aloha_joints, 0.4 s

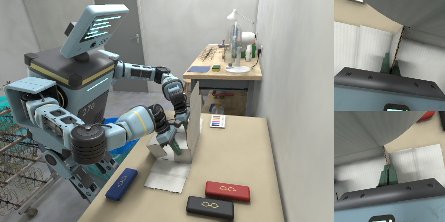R joints 106 28 -95 104 52 -78 82, 556 -95 879, 47 -1 -88, 0 -100 0, 2. L joints 98 32 -86 97 62 -80 65, 552 140 837, 25 0 -97, -1 -100 0, 2. Torso joints 421. Base. Camera 756 -800 1452, -28 85 -45, 96 28 -8
[1.704, 0.563, -1.510, 1.684, 1.075, -1.391, 1.140, 0.02, 1.856, 0.494, -1.664, 1.818, 0.911, -1.358, 1.427, 0.02, 0.421, 0.000, 0.000, 0.000]

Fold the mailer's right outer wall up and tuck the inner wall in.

[1.683, 0.555, -1.525, 1.662, 1.054, -1.368, 1.143, 0.00, 1.860, 0.492, -1.659, 1.812, 0.933, -1.362, 1.416, 0.26, 0.420, 0.000, 0.000, 0.000]
